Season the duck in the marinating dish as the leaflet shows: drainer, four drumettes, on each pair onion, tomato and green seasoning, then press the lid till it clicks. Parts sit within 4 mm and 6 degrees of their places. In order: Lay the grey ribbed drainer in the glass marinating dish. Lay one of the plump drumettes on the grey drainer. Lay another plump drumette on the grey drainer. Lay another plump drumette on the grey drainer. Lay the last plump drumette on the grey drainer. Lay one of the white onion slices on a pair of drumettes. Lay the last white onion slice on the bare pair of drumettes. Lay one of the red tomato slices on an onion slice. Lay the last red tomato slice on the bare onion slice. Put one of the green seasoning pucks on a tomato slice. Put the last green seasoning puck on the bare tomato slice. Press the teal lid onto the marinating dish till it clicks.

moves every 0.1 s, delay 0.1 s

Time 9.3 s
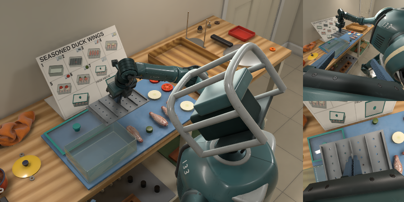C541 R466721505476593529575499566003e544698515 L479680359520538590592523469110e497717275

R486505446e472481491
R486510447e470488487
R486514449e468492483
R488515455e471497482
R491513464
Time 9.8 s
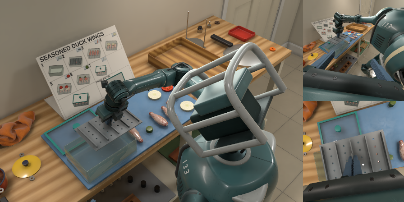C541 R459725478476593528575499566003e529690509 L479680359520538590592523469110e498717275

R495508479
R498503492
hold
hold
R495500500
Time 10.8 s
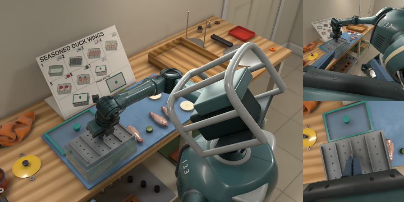C541 R452731467476593528575499566003e520691502 L479680359520538590592523469110e498717275

R500527500
R500532500
R500533500
R500531500
R500524500
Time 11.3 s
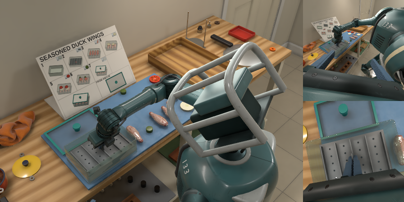C541 R452746467476593528575499566003e521698502 L479680359520538590592523469110e498717275

R500517500
R500508500
R501503500
hold
hold
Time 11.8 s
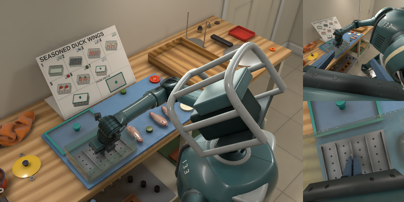C541 R452752467476593528575499567003e522701501 L479680359520538590592523469110e498717275

R500500500500500500514
R500500500500500500510
hold
hold
R500497500
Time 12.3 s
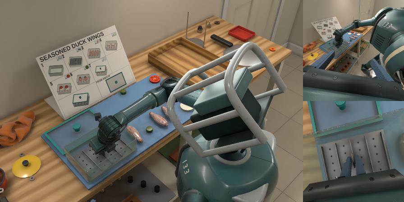C541 R452752467476593529575499567013e522701501 L479680359520538590592523469110e498717275

R500483500
R500467500
R500456499
R500455499
R500471499
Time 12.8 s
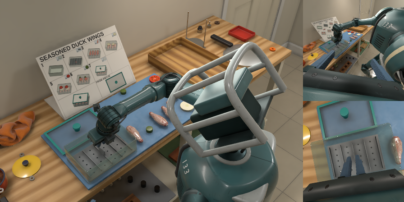C541 R452738467476593528575499567013e521696502 L479680359520538590592523469110e498717275

R500489500
hold
hold
R516500513500500500539
R533500525
R543500533
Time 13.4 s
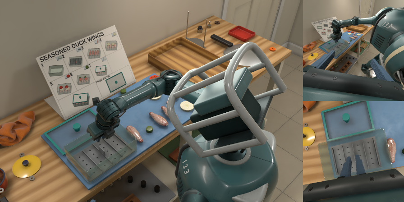C541 R454733468476593529575499567018e522693504 L478680359520538590592523469110e498717275

R545500534499499499500e551495529
R546500534
R545500533
R546501534500499499500
R544501534
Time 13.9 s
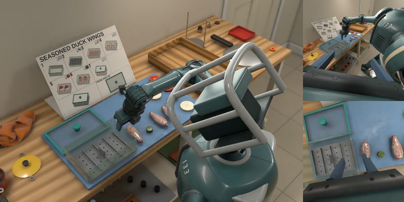C541 R477733486476593527574499567052e549691517 L479680359520538590592523469110e498717275

R544503533499499499500
R544506533
R545510534500499499500
R543514532500499499500
R537518528
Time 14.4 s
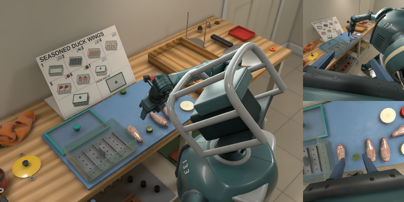C541 R500736503476594526573499569052e582686519 L479680359520538590592523469110e498717275

R528519522
R516513513
R506505505
hold
hold
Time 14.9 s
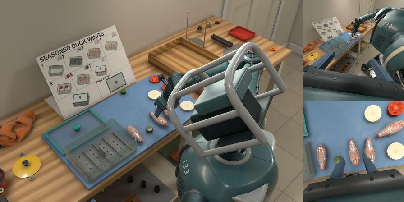C541 R513742512477594525572499569052e598680515 L479680359520538590592523469110e498717275

R498515501499500499500
R497528502
R497532502
R497525502
R498514501
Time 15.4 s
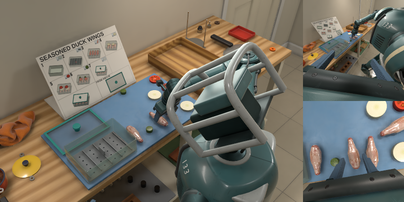C541 R512752513478594524572499569052e596683516 L479680359520538590592523469110e498717275

hold
hold
hold
R500500500500500500480
hold
hold
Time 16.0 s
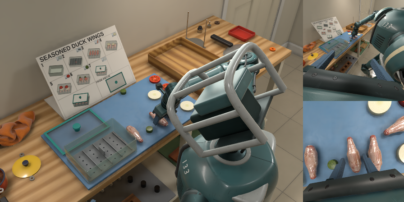C541 R512755513478594525572499569052e595684516 L479680359520538590592523469110e498717275

hold
hold
hold
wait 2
R492489492
R482477484
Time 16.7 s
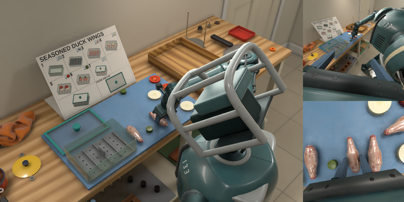C541 R512755513478594525572499569034e595684516 L479680359520538590592523469110e498717275

R474468478
R471466475
R469467472500501500500e457505508
R467469471e451504506
R466472470e446504502
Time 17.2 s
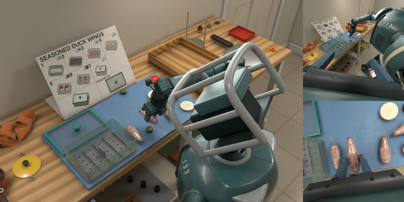C541 R499740502478594525573499569034e580687520 L479680359520538590592523469110e498717275

R465476468500501500500e443505498
R463481467e442503494
R461487466e443502490
R460494465500501501500
R460500465
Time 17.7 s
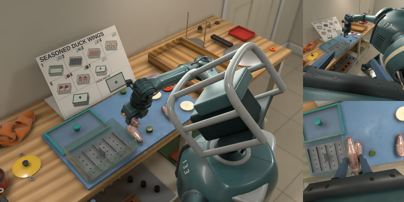C541 R480729486478594525573499568034e550689518 L479680359520539590592524469110e497717275

R461505465
R461509466
R461513466500501500500
R462516466
R462519466
